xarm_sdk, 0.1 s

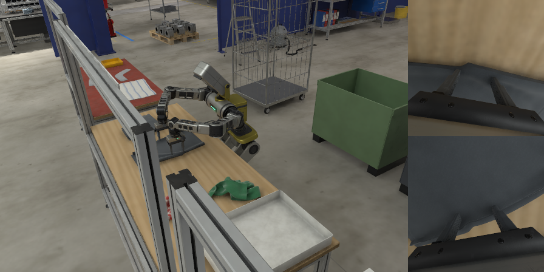R 481 -29 833, 0 0 -100, 100 8 0, 71. L 462 182 833, 0 0 -100, 100 7 0, 70. Base. Camera 926 1888 1977, -31 -80 -51, -92 39 -6
right.set_servo_cartesian([480.8, -28.8, 832.6, 179.7, -0.2, 94.4])
right.set_gripper_position(549)
left.set_servo_cartesian([462.0, 182.3, 833.0, 179.7, 0.2, 94.2])
left.set_gripper_position(540)
base.move(0.0, 0.0, 0.0)

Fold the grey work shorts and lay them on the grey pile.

right.set_servo_cartesian([481.0, -28.9, 828.5, 179.7, -0.2, 94.3])
left.set_servo_cartesian([461.1, 181.5, 829.0, 179.7, 0.1, 94.1])
base.move(-0.2, 0.0, 0.0)
